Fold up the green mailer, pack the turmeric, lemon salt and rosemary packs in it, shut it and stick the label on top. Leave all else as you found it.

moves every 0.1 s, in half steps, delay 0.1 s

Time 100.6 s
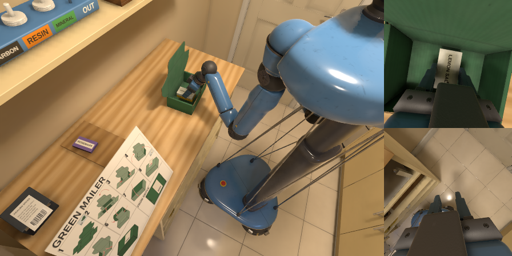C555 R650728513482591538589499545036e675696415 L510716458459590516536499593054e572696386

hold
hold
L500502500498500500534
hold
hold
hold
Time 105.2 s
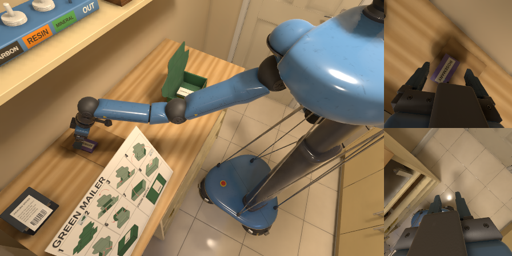C555 R650728513482591538589499545036e675696415 L395707371457590498493500600088e500656376

L499546504
L501538508
L502526514
L502514520
L503504524
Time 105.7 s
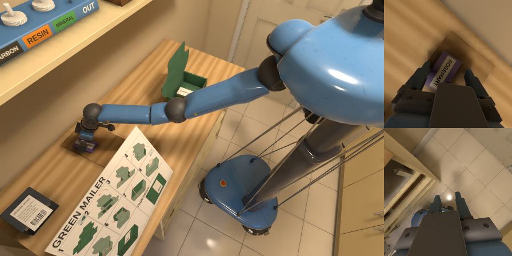C555 R650728513482591538589499545036e675696415 L394718373456590497493500600088e500656377

L503500528
L503498528
L503500526
L503500522
L502498514
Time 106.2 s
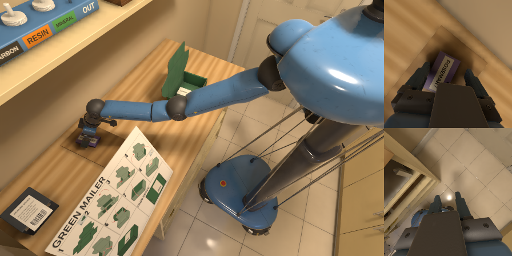C555 R650728513482591538589499545036e675696415 L395718380456590497493500600088e501657380

hold
hold
hold
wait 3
L500498498
hold
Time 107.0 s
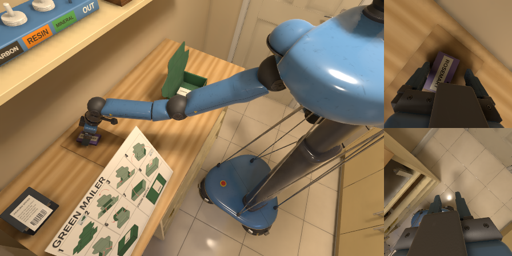C555 R650728513482591538589499545036e675696415 L395718382456590497493500600088e501657381

hold
hold
L504500498500508500500
L507500495500516500500
L509500491500522500500
L511500489500526500500
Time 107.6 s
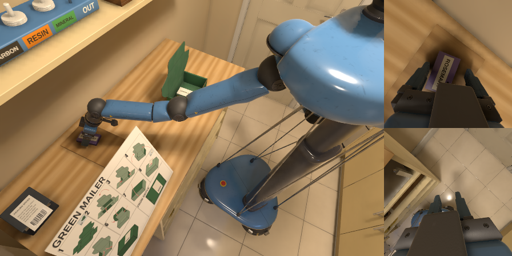C555 R650728513482591538589499545036e675696415 L396718381456590499499500600088e502659380

L509500489500524500500
L507500493500518500500
L504500498500510500500
hold
hold
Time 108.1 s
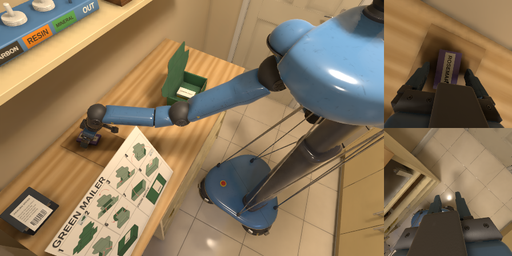C555 R650728513482591538589499545036e675696415 L398718379456590507518501598088e503661377

L502500500500500500464
hold
hold
hold
hold
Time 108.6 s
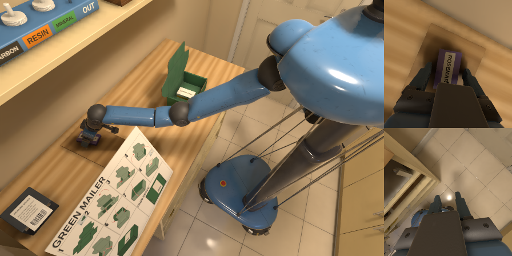C555 R650728513482591538589499545036e675696415 L398718379456590508518501598071e504661377

hold
L500496500
L500482500
L506466501
L535462506
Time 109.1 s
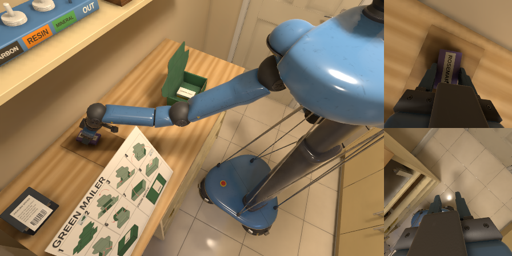C555 R650728513482591538589499545036e675696415 L398716379456590508518501598054e504661377

L566466512500502500500
L591474517500504500500
L605480521500504500500
L614484522500504498500
L618486524500504498500
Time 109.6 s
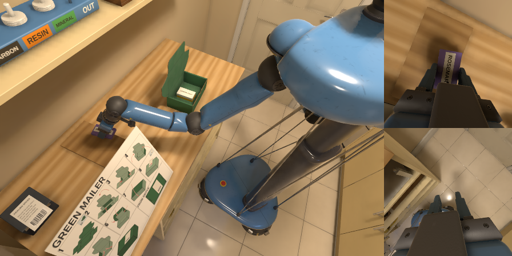C555 R650728513482591538589499545036e675696415 L420708383456589508520501598054e520677378

L620488523500504498500
L618488522500506500500
L618488522502506500500
L618488524502504498500
L618488526500504498500
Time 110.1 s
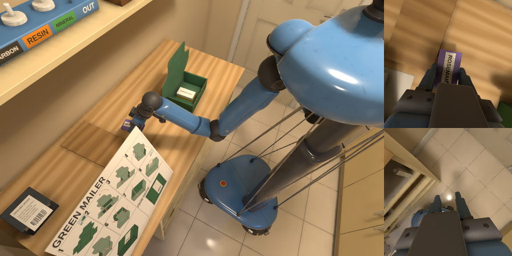C555 R650728513482591538589499545036e675696415 L452704389457589511524500597054e544691380

L616486528500506498500
L613486536
L609486549500504500500
L599486564500506500500
L590486577502506502500
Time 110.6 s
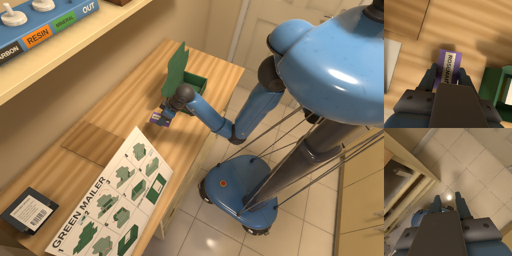C555 R650728513482591538589499545036e675696415 L483700400457589512528501596054e568696380

L576484589502506504500
L563484599505506505500
L552486608509506507500
L542488614509506505500
L536486614508504503500
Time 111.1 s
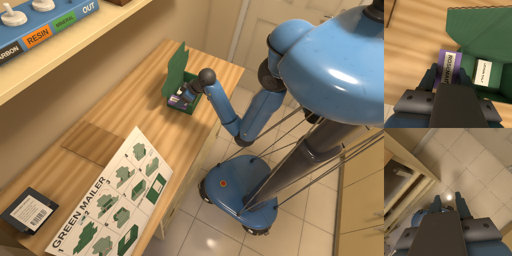C555 R650728513482591538589499545036e675696415 L501696426453586518533498594054e577697378

L532486613510504503500
L532490607508506501500
L528494595506506499500
L521502568502504498500
L511512541498502496500
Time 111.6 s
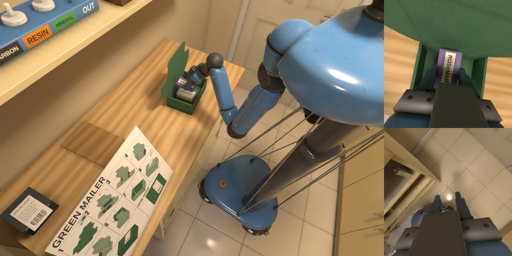C555 R650728513482591538589499545036e675696415 L510693454453585525537493593054e570696388

L504512520
hold
hold
L500516500498500496500
L500538500493500495500
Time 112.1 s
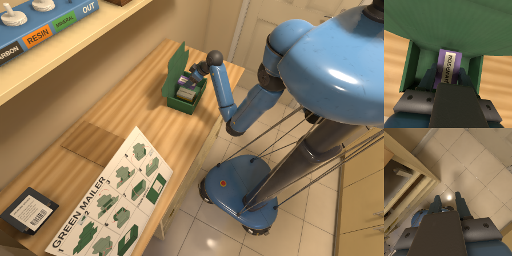C555 R650728513482591538589499545036e675696415 L511695458454586524537494593054e569696391

L500558500489502493500
L500566500489502491500
L500556500491500495500
L502540498
L502520500
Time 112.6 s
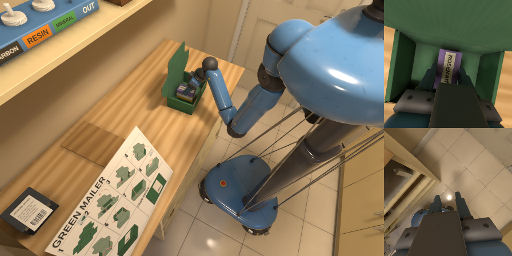C555 R650728513482591538589499545036e675696415 L511711458459590516537500593054e570696388

hold
hold
hold
L500500500500500500514
hold
hold
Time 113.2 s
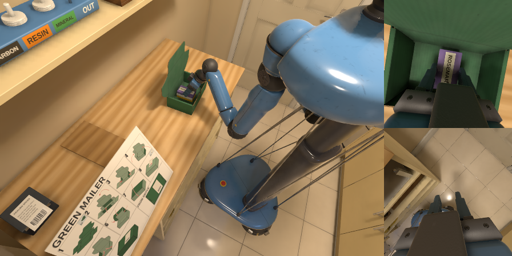C555 R650728513482591538589499545036e675696415 L511712458459590516537500593054e571696387

hold
L500496500
L500486500
L500474500
L500458500
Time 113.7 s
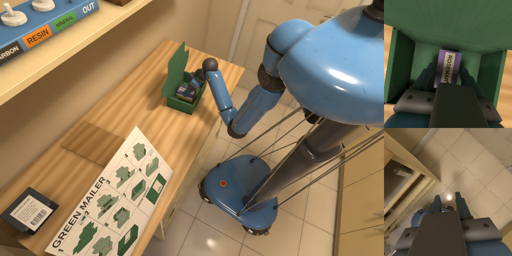C555 R650728513482591538589499545036e675696415 L511710458459590516537500593068e570696388

L498448500
L500456498504500501500
L500468500506500503500
L500482500
hold
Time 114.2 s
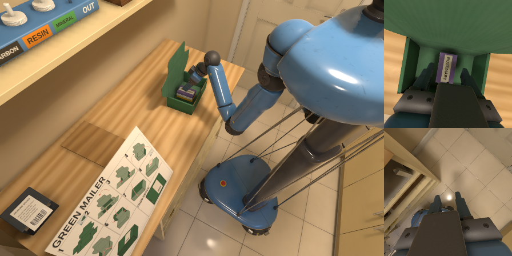C555 R650728513482591538589499545036e675696415 L511700458458589519537498593068e568695392

hold
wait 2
R500498500
R500490500e500492500 L500492498e500492500
R500476500e500476500 L500476498e500478500
R500462500e500464500 L500462500e500464500
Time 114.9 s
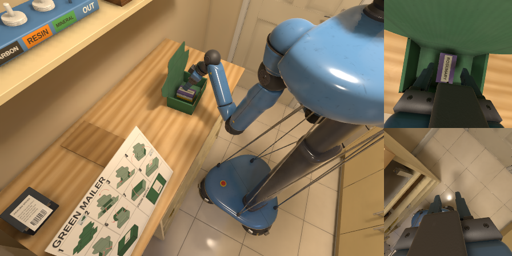C555 R650726513482591538589499545036e675696415 L511698458458589519537498593068e568695392

R500452500e500458502 L500452500e499458504
R500450500e500458502 L500450500e497458504
R500454500e500460502 L500452500e499458504
R500460500e500460500 L500460500e500460500
R500462500e500460500 L500462500e500460498
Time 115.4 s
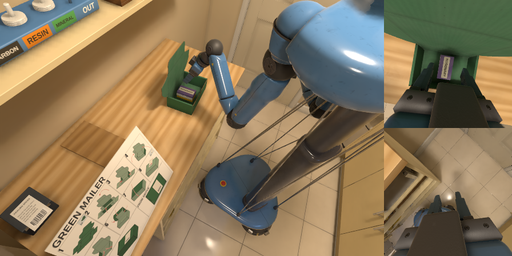C555 R650713513482591538589499545036e675685416 L511685458458589519537498593068e567684393

R500460500e500460500 L500460500e500460500
R500460498e500460498 L500460500e500460500
R500464500e500460498 L500464500e501460496
R502476500e501462496 L500476500e505466491
hold
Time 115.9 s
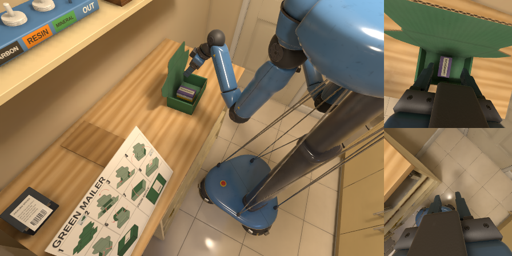C555 R650703513482591538589499545036e675674416 L511675458458589519537498593068e567673393

hold
hold
L500498500
hold
B500500502
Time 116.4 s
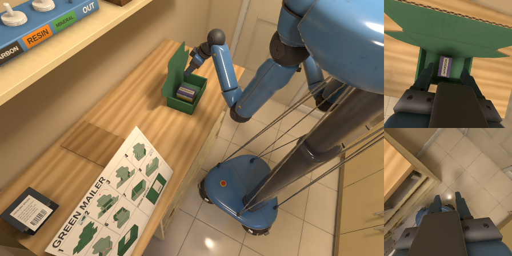C555 R651703513482591538589499545036e675671415 L511675458458589519537498593068e568670392

B501498509
B502495522
B503492536
B503490548
B504487558
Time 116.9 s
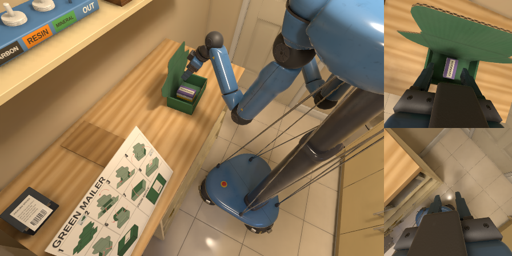C555 R642702516479591536585499552036e674671419 L507674449457589515529498596068e569670389

B505486565
B506485570
B506484572
R498500500 B506484572
B506485569
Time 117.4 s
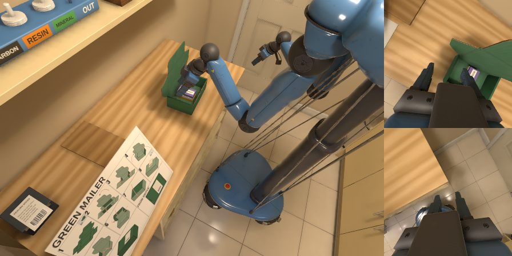C555 R613703521470591530569499573036e670671435 L500674421454589504504498600068e575670379

B506487563
B505489554
B503491544
B502493532
B501496518
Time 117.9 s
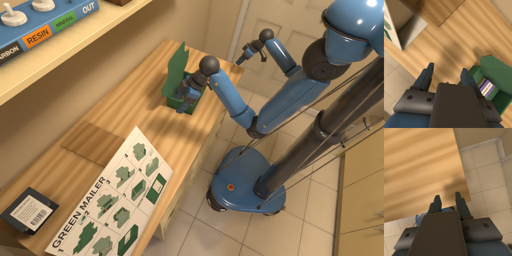C555 R589703519465591522552499586036e662671448 L499675398454589494483498598068e582670372

hold
hold
hold
hold
hold
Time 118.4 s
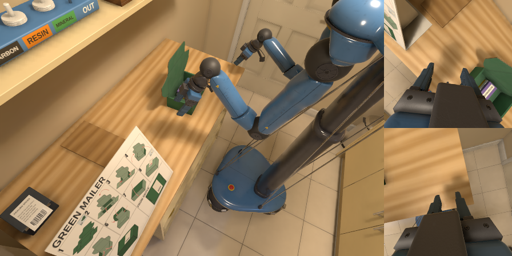C555 R587703518464591522550499586036e661671449 L500674395454589493481498598068e584670371

hold
E495500
E476501
E446503
E412505
E384507
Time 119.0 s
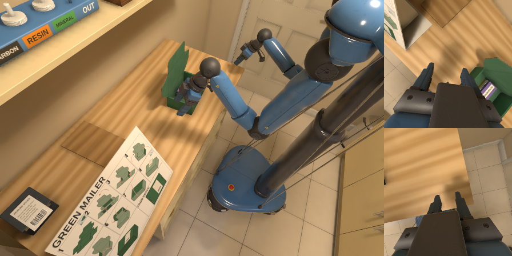C555 R587703518464591522550499586036e661671449 L500674396454589493481498598068e584670371

E367509
E364509
E376508
E401506
E436504
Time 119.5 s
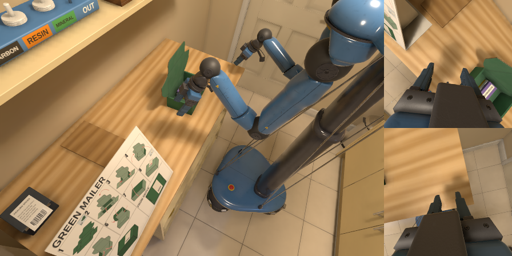C555 R587703518464591522550499586036e661671449 L500674395454589493481498598068e584670371

hold
hold
hold
hold
hold
